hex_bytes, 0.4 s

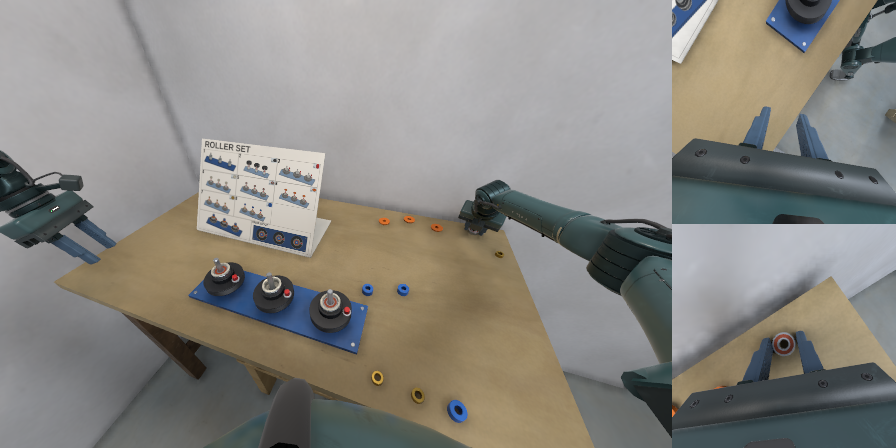R 464 474 581, 30 87 40, 78 1 -62, 34. L -514 344 349, 34 94 2, 7 0 -100, 38. Base. Camera 490, 0 61 79, 100 0 0

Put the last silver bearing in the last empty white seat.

80B8017DB8058037EEFFF800800800800800800A88800800800
